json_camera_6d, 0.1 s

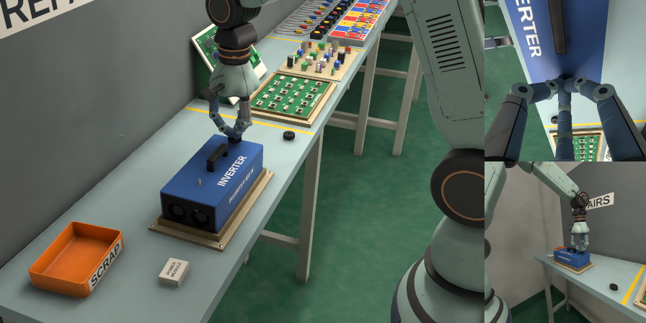R -15 -61 1015, 0 84 54, -51 -46 72, 0, tips 0 -8 144, 5 3 144, -6 3 144. Base. Camera 613, 0 -84 -54
{"arm": {"position": [-0.015, -0.061, 1.015], "rotation": [-0.858, 0.273, -0.435, -0.513, -0.461, 0.724], "gripper": 0.000, "thumb": [0.000, -0.008, 0.144], "index": [0.005, 0.003, 0.144], "middle": [-0.006, 0.003, 0.144]}, "base": [0.000, 0.000, 0.000]}

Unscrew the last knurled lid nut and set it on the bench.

{"arm": {"position": [-0.014, -0.055, 1.022], "rotation": [-0.479, 0.480, -0.735, -0.878, -0.255, 0.406], "gripper": 0.000, "thumb": [0.000, 0.002, 0.140], "index": [-0.008, -0.004, 0.136], "middle": [0.007, -0.004, 0.136]}, "base": [0.000, 0.000, 0.000]}
